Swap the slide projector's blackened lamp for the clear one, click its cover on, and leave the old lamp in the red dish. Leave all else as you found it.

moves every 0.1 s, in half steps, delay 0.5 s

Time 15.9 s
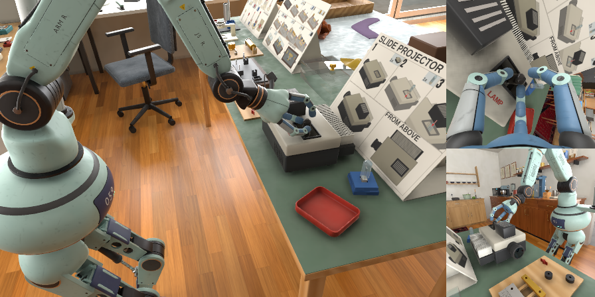C536 R545619436580557517546459421027t500479646i518510646m482511646e452507417

Rt500503499i498499499m504497498
Rt500508498i493496496m511493496
Rt500511496i489494494m514492494
Ri489494494
R500496500
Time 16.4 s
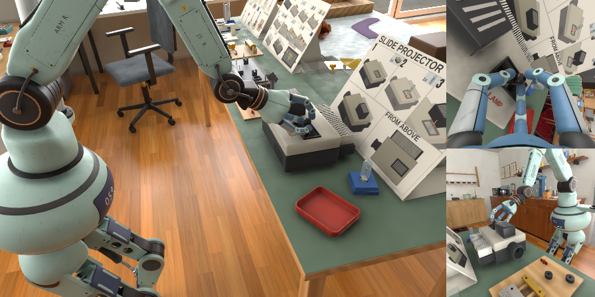C536 R545619436580557517546459421022t500480647i514508647m483510647e453507417

R500482500i490494494
R500462500m512492494
R502440494500502500500
R500432480500504500500
R502452448500510500500
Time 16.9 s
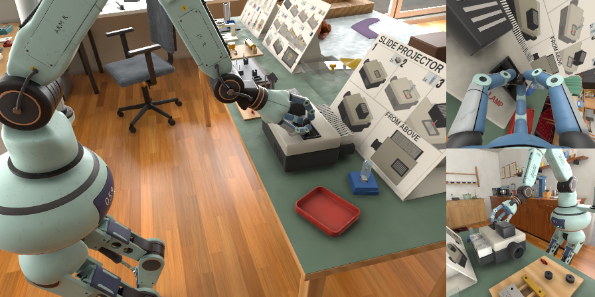C536 R545619436580557517546459421017t500482646i512507646m485510647e452507417

R504480416500516500500i491495496
R506500402500520500500
R504512400500520500500
R504528402500520502500i491495495m511491493
R504542410498518504500
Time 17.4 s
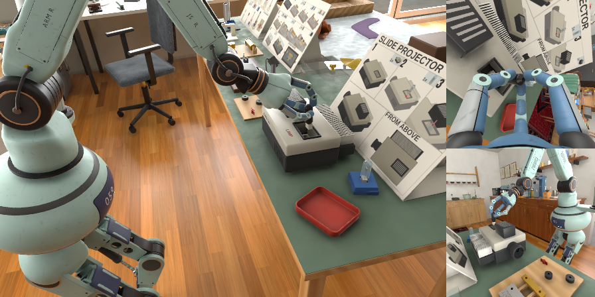C536 R545605430581557514543459420017t500482646i512507645m485510647e443499414

R504554416498516506500
R504562422500516506500
R502560430500516506500
R502554436500514504500
R502542452500510504500t500511495i490495495m513491493
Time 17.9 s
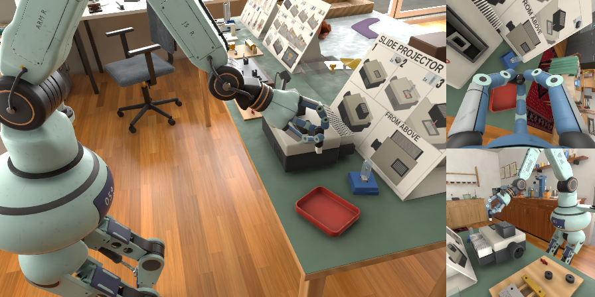C536 R546610404581558500529459413017t500482646i512507646m486509646e447502407

R502528468500506502500t500510496i492496496m512491494
R500512484
R498504496500502500500
hold
hold
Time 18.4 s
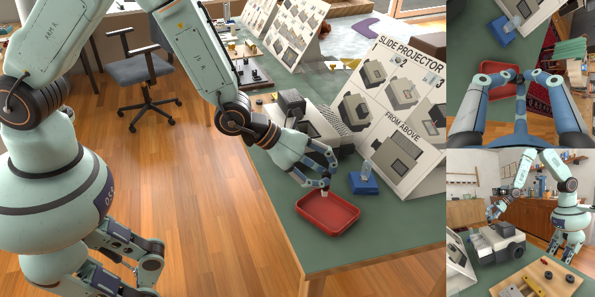C536 R547625386578562490520461410017t500482646i512507646m485509646e456511400

R502512500
R502524502
R504528502500500498500
R504528502
R502522500
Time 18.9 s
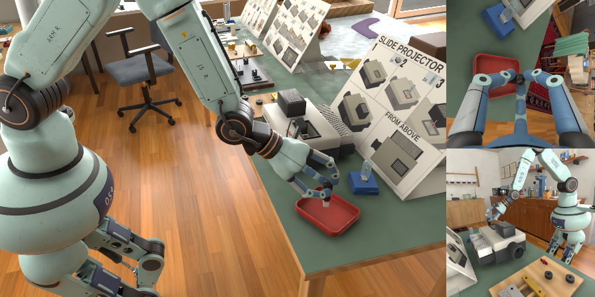C536 R547627384577562489519461410017t500482647i512507646m485509647e457512399

R500516500t500508497i494497498m509493495
R500508500t500503499i498499499m503498498
Rt500499500i501500500m499500500
Rt500496500i502501499m497501500
Rt500494500i504502499m495501500
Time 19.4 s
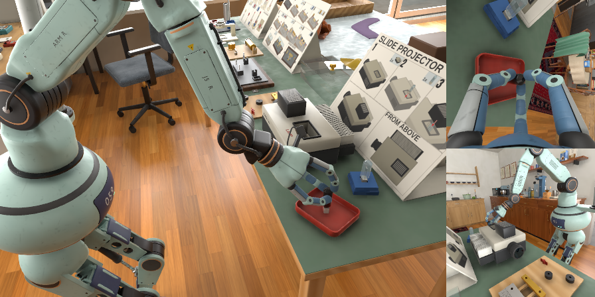C536 R548634384578562489518461410017t500482647i512507646m485509647e461517399

Rt500493500i507504500m494502500
Rt500497500
Ri504502501m498501500
R500498500t500501500
R500482500
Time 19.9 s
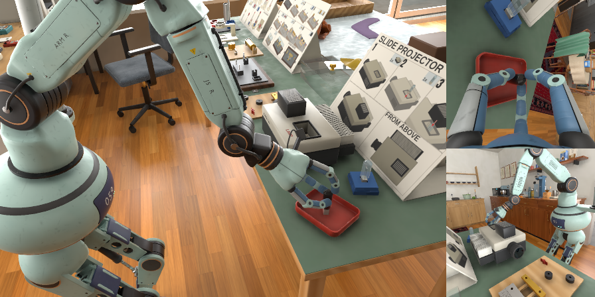C536 R548635384578562489518461410024t500478647i515509646m483511647e462518399

R502462502
R512448512500496498500
R526444526500488496500
R546466546500480494500
R562490562500474492500
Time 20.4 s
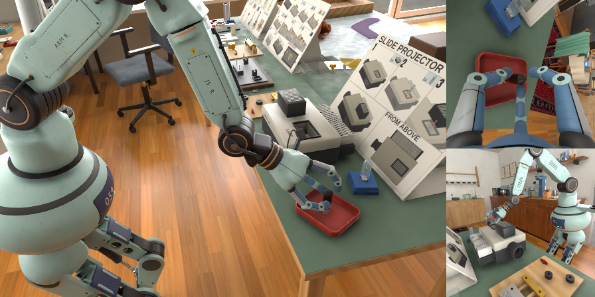C536 R548633384578562489518461410033t500475647i521512647m479513647e461517399

R564510564500474492500
R556514556500476492500
R542512542500480494500
R528510530502486496500
R514506516
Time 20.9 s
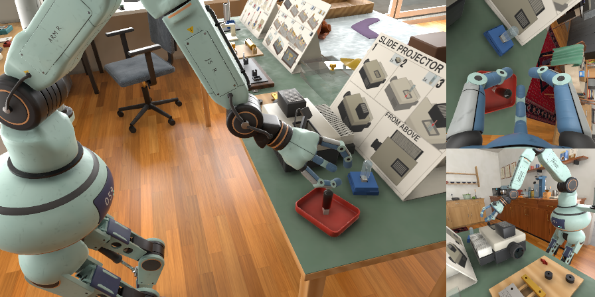C536 R557623394581558499528460413033t500476647i521512647m479513647e459514401

R506502506500498498500
R500500500
hold
hold
hold
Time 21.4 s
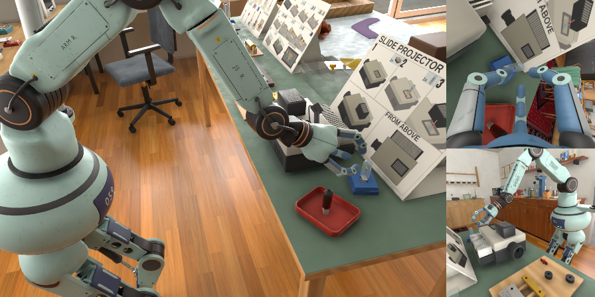C536 R567626404583555512539458418033t500476647i521512647m479513647e465521402

R512508502
R524518502500498500500
R530522504
R530522504500498500500
R526520504
R522516502t500505500i496497500m505497500
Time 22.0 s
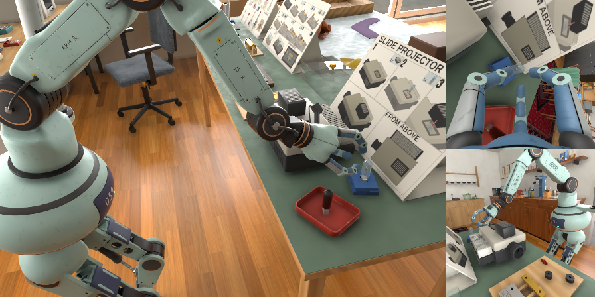C536 R568626404583554512539458418033t500476647i521512647m479513647e465522402

R514510502
R506504500t500505500i496497500m505497500
Rt500505500i495498500m505496500
R500500500t500501500i495498500m501499500
Ri495498500
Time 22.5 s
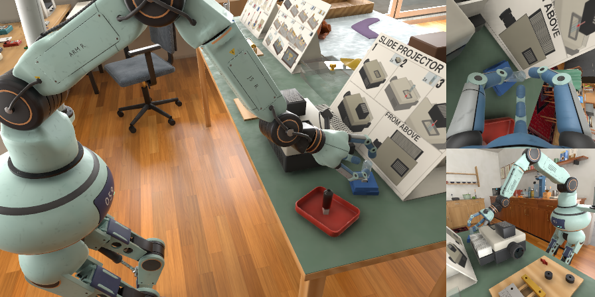C536 R575632405583555513540458419033t500476647i521512647m479513647e470530402

Rt500504498i497498498m506496497
Rt500510496i492495495m512492494
Rt500512495i489494493m515491492
hold
Rm513491493
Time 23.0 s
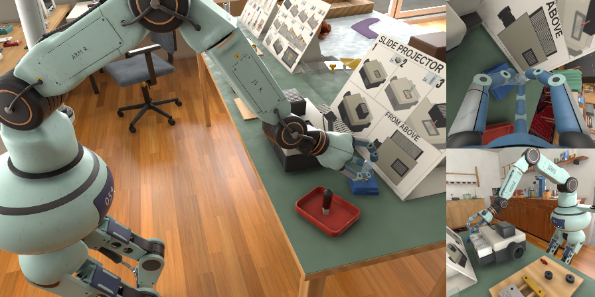C536 R576633405583554513540458419022t500481647i515509647m483510648e471530403

R500498500i491494495
R500482500
R498464502
R486448512500496500500
R472440526500492502500
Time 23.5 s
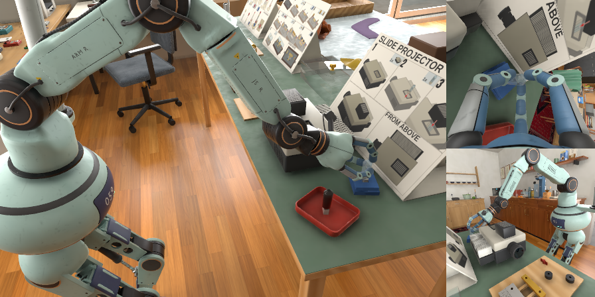C536 R576633406583554513540458419018t500482647i513508646m485510647e471530403

R458438540500490502500t500511495i490494495m513489493
R448438552498488502500
R442438556498486502500t500512495i488494494m514488492
R442440554500486502500t500514494i487493493m516488490
R440444558500484502500t500515493m517487489
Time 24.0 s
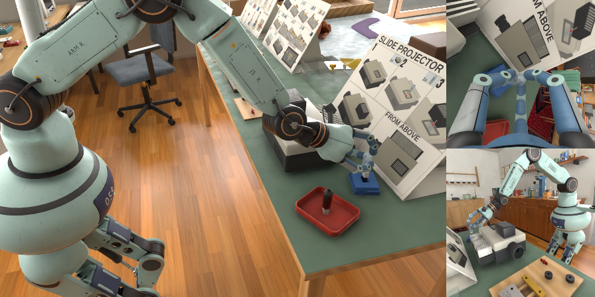C536 R574624407583555514542458420018t500482647i513507646m485510647e465522404

R438452560498484502500i487492493
R440474558498484504500
R444494556500484508500
R458508542500488508500
R472512528500492506500
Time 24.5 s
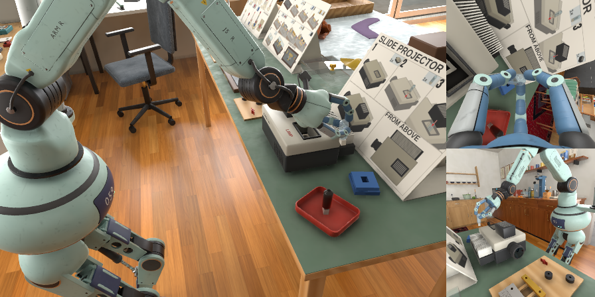C536 R560607421580556523551458425017t500483647i512507646m485509647e451505408

R486510514t500512494i490494494m514488491
Rt500510495i492495496m512489493
R500500502500498500500t500511495
Ri493495496m512490493
R500500500
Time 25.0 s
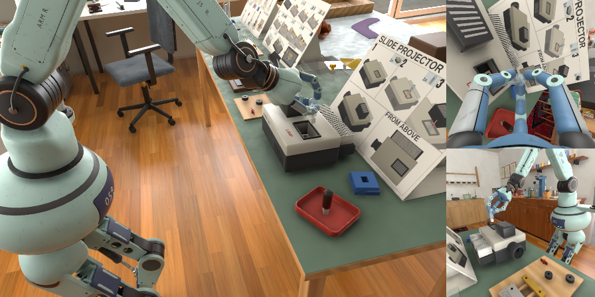C536 R545604435574560532562459433017t500483647i512507646m485509647e444499411

R500504498
R500522498
R500540498
R502548498
R502542498
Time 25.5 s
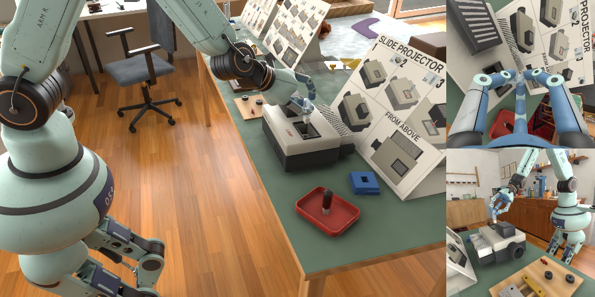C536 R544604436573560533563460434018t500482647i513507646m485509647e444499411

R500524500
hold
hold
hold
hold
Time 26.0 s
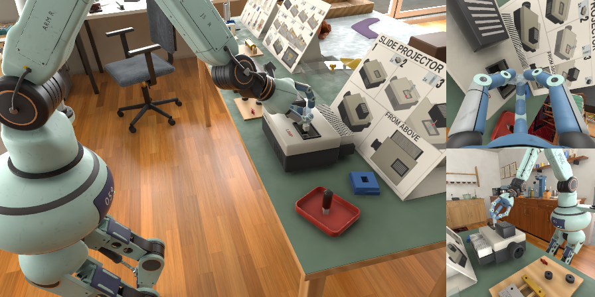C536 R545613435573560533563460434018t500482647i513507646m485509647e450504411

R500504498
R502508498
R502510498500502502500
R500508498t499512495i494496497m512489493
R500508500
R500510500
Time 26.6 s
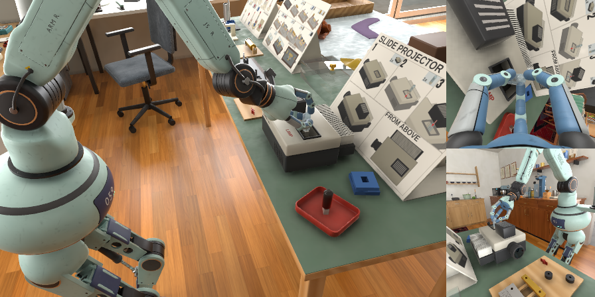C536 R544615435573560533563460434018t500482647i513507646m485509647e451505412

R500510500
R500508500
R500508500
R500508500
hold
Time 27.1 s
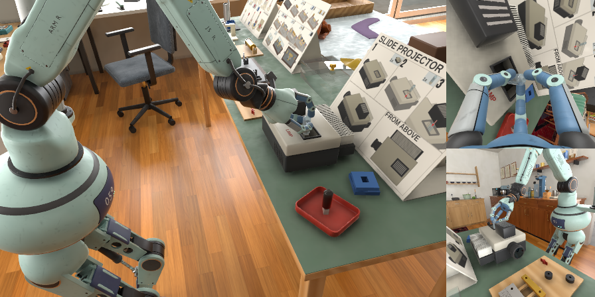C536 R545617435572561533563460433018t500482647i513507646m485509647e452506412

R500500500
Rt499512494m512488492
Rt499512494
Rt499512494
Rt499512494
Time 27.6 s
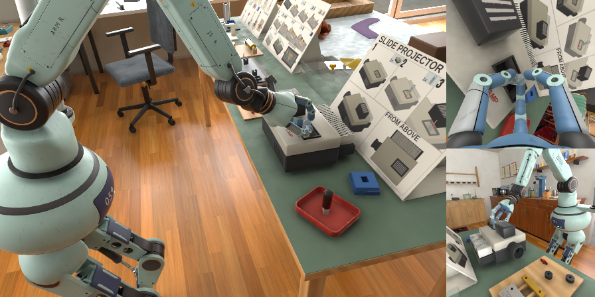C536 R545619435572561533563460433018t500482647i513507646m485509647e453507412

Rt499509496i496497498m509491495
Rt500503499i499499500m503497499
Rt500499500i501501500m499501500
Rt500497500i503501500m497501500
Rt500495500i504502500m496502500
R500500500t500494500i506504500m494502499
Rt500497500m496502499
Rm498501499
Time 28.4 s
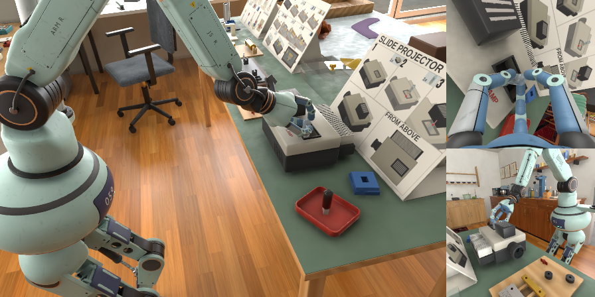C536 R545619435572561533563460433019t500482647i514508646m484510648e453507412

hold
R500496500
R500480500
R500462500498500500500
R498448506492500502500
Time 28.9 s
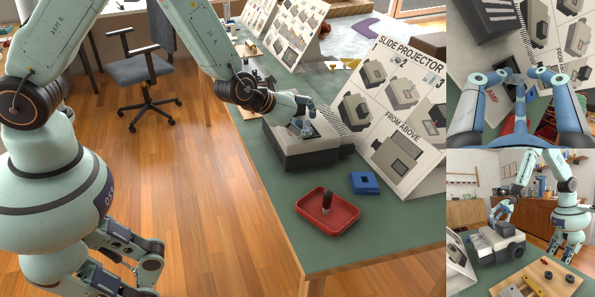C536 R545619435572561533563460433032t500475647i520512646m479512647e453507412

R498442514486500506500t500494499i506503500m495503500
R498456522478500510500t500482499i516509500m485509500
R498474526472500512500t500479500i519511500m482511500
R498484530472498516500m486508500
R496486530472498518500t500493500
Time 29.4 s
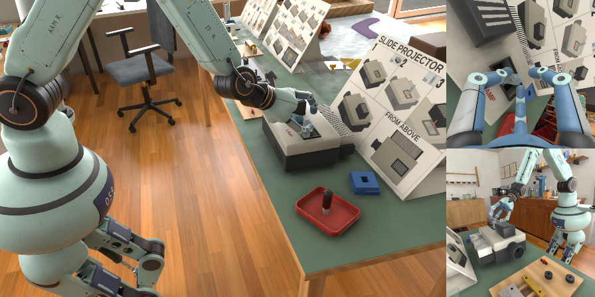C536 R545614435572561532563460434033t500476647i521512646m479512646e448503412

R498484528474500520500
R496486530478498524500
R496492534480496528500
R498496532482496528500
R498500530486496528500
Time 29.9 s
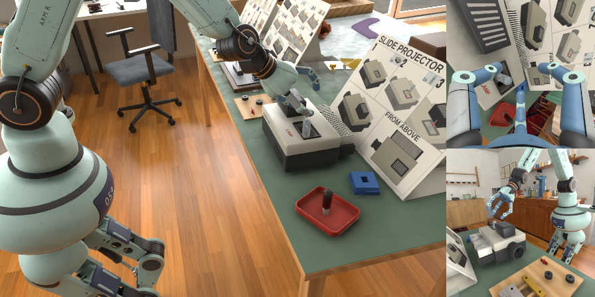C536 R544605441565574517569453444075t500454647i539523646m461523647e441498418

R498502528488496530500
R498506528490494532500
R500510528494494532500
R500510526496492530500
R498510526498492530500
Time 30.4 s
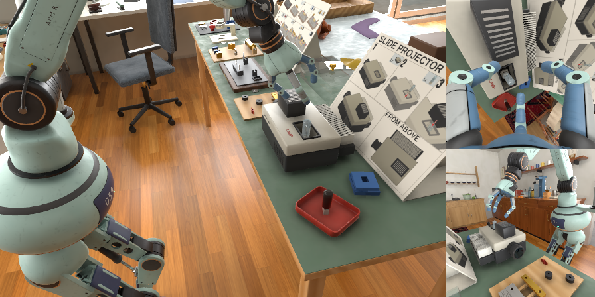C536 R542603449545589502580460455078t500453646i541524646m460523647e445501424

R498510522500492528500
R500508518502492524500
R500506514504494518500
R500504510504496512500
R498502504502496506500
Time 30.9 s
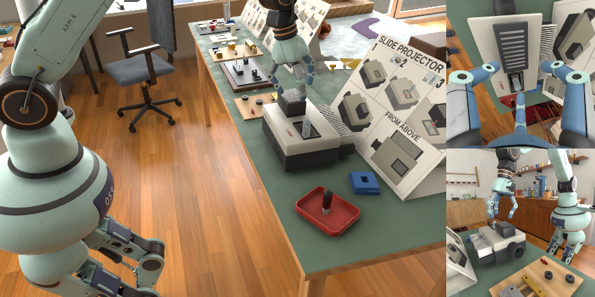C536 R541605457518598498591483463078t500453646i541524646m460523647e455513429

R500502500500498502500
R500500500
hold
R500502500
R500516500
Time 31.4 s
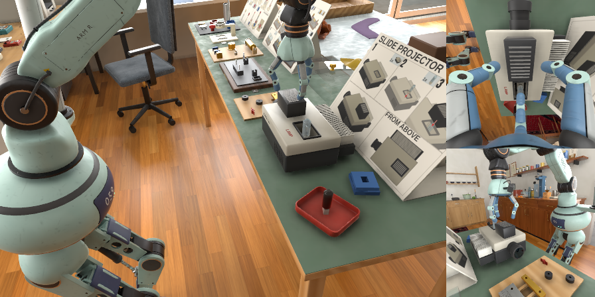C536 R540606461501600500595500468078t500453646i541524646m460523647e461521431

R500530500
R502540500
R500544500
R500538500
R500526500t500505500i496497500m504497500
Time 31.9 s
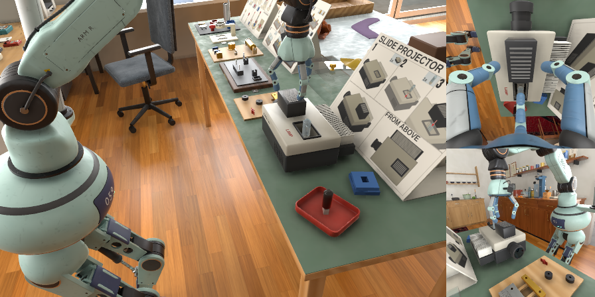C536 R540608461500600500595500469078t500453646i541524646m460523647e461521431

R500516500
R500508500t500505500i496497500m504498500
Rt500505500i496498500m504498500
Rt500505500i496498500m504498500
Rt500505500i496498500m504498500
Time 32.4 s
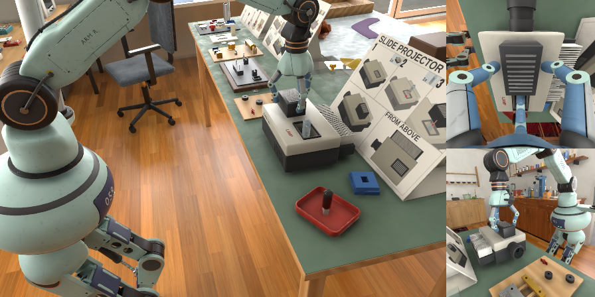C536 R540617461500600500595500469076t500454646i540523646m460523647e464525432

Rt500499500i501500500m504498500
Ri501500500m501500500
Rt500512497i486491496m513492496
Rt500524493i472484490m527485489
Rt500531488i463479482m535480481
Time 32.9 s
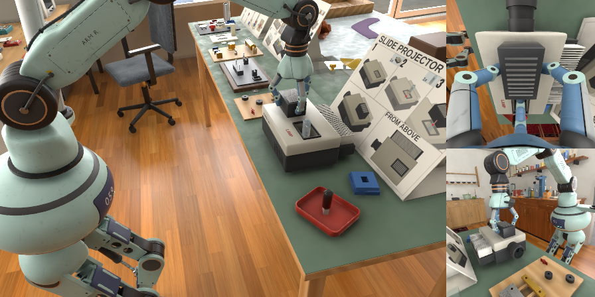C536 R540618461500600500595500469063t500461647i535521647m466519647e464525432

hold
Ri465478482m533481482
R500496500
R500480498
R502462494
R504448478
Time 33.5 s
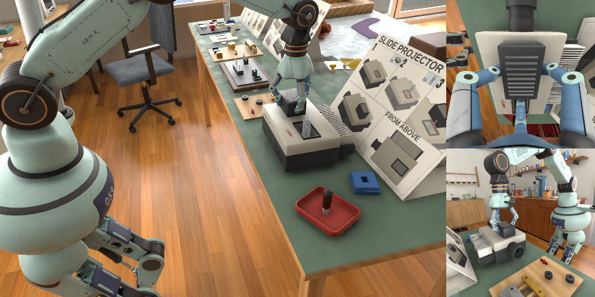C536 R540619461500600500595500469057t500463646i533520646m470517646e464525432

R508442456
R514460430
R516484412
R518498406
R518504414
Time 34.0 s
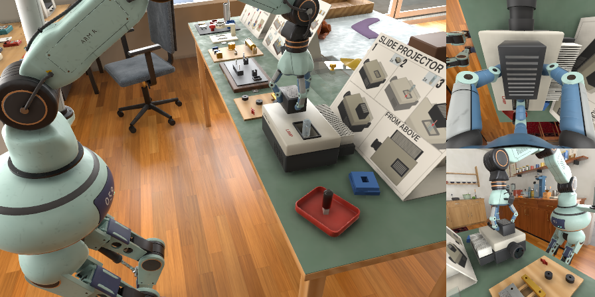C536 R540613460500600500595500469057t500464646i533520646m470517646e462522431

R512522436500502500500
R506540462i466476482
R502544482500500500500
R502534496
R500518500
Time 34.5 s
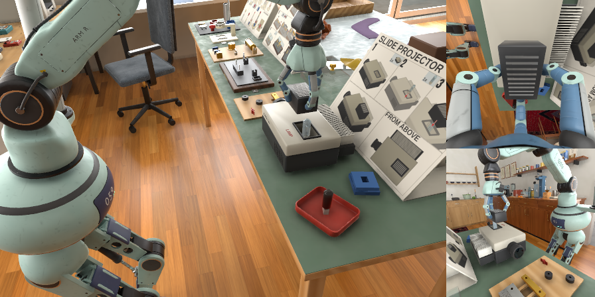C536 R544606439500600501595500469057t500464646i533520646m470517646e463519420

hold
hold
hold
R500506500
R498512500
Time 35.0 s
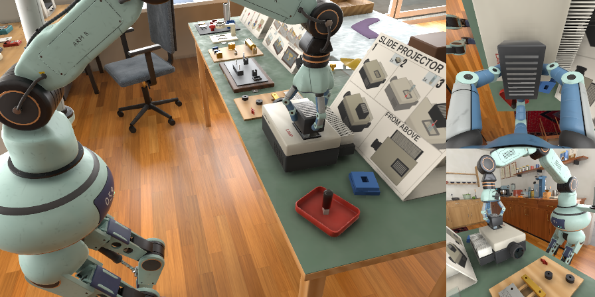C536 R546615432500600501595500468057t500464646i533520646m471518646e465522418

R498514500
R500512500
R500512500
R500516500
R500516500
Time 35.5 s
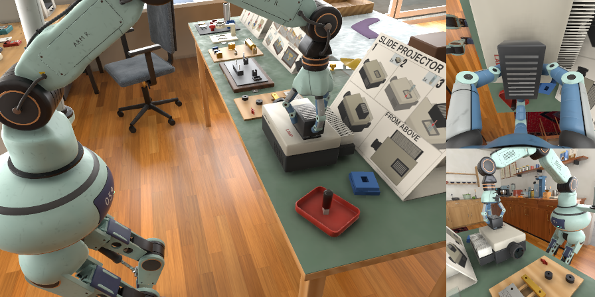C536 R545617432500600501595500468057t500464646i533520646m471518646e465522418

R500522500500502500500
R500526500
R500530500i465479483
hold
hold
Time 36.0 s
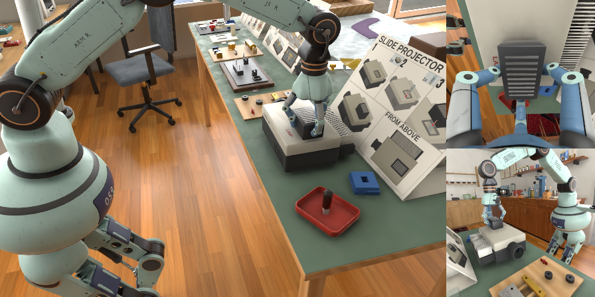C536 R545619431501600501595500468057t500464646i533520646m471517645e466523418

R500516504
R500506504
R500498504
R500492504
R500492504500500500500
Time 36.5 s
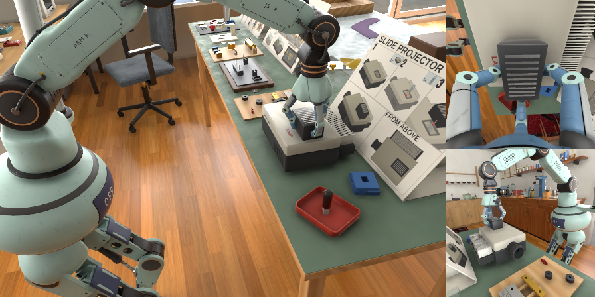C536 R546620431501600501595499467055t500464645i532521646m473517644e466523418

hold
hold
R500494504t500515496i481488494m516490494
R500496504t500499500i500500501m501500500
Rt500498500i502501500m499501500
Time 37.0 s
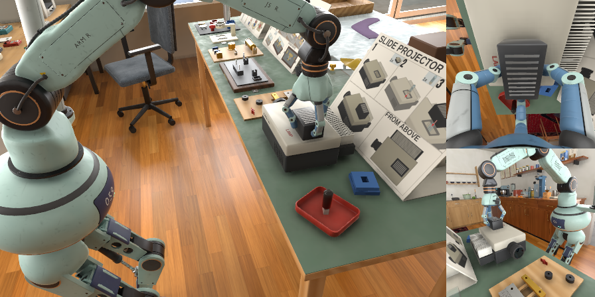C536 R546619431500600501595500468055t500464645i532521646m473517644e466523418

Rt500496500i503502500m497502500
R500498502t500490500i509504499m490505500
R500496500t500482500i515506500m482509501
R500480500t500487500i510504500m485508501
R498460500t500494501i505501500m492504501
R492438500500500496500
R484424498502500490500
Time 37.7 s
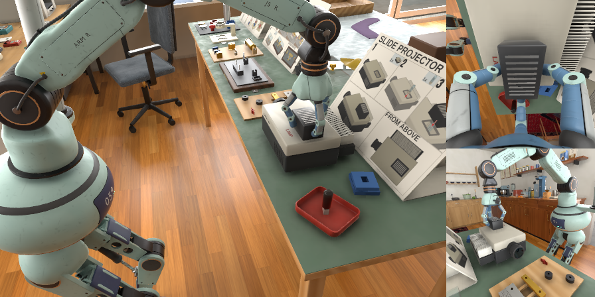C536 R546619432501600501595500468067t500458646i536524646m467520645e466523418

R468430494504500480500
R456444492504500472500
R452452492504500468500
R452456494504500468500
R454458494504500468500
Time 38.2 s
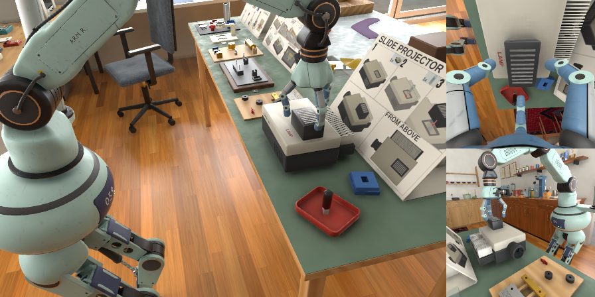C536 R544606431504600502595496468092t500446647i546527646m453527646e460515418

R456462494504500468500
R458462494506500466500
R458462494506500468500
R460466494504500470500
R466470494504500474500
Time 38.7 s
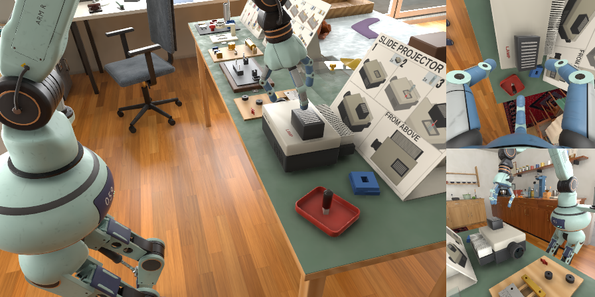C536 R533593430533594506590471467092t500446647i546527646m453527647e436494414

R476478496502500482500
R484486498502500488500
hold
R500498500500500498500
hold
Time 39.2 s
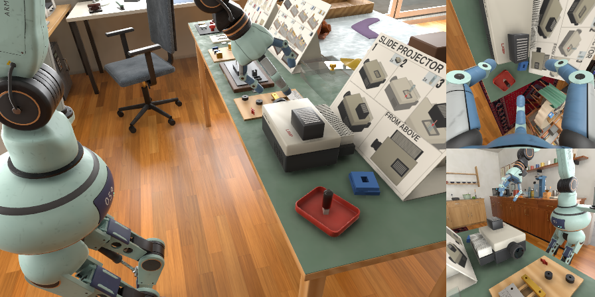C536 R523583428559580510578447465092t500446647i546527646m453527647e414484411

hold
hold
hold
hold
hold
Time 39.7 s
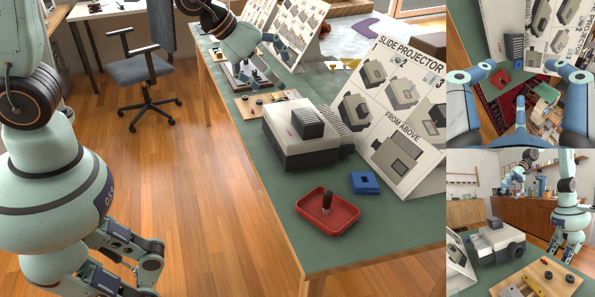C536 R521581428564576510574443465092t500446647i546527646m453527647e410483410

hold
hold
hold
hold
hold
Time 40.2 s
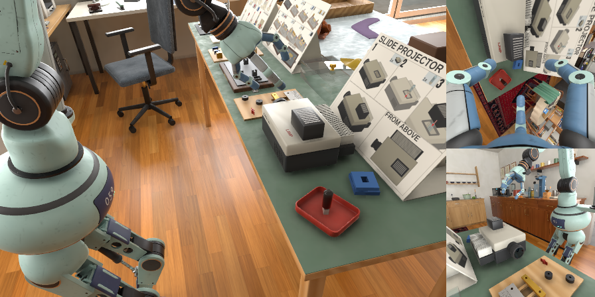C536 R521581428563577510574443465092t500446647i546527646m453527647e410483410

hold
hold
hold
hold
hold
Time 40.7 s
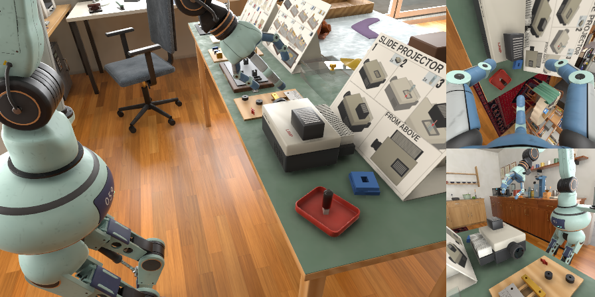C536 R521581428563577510574443465092t500446647i546527646m453527647e410483410

done
